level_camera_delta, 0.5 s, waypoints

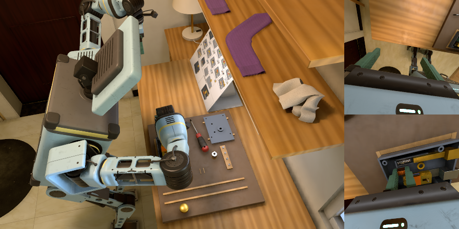R -90 1104 724, 0 100 0, 18 0 -98, 19. L -208 828 1111, 0 100 0, 13 0 -99, 110. Base. Camera 1152, -6 78 63, 100 7 0

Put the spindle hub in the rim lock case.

R500499500500500500515 L500500500 B500500500
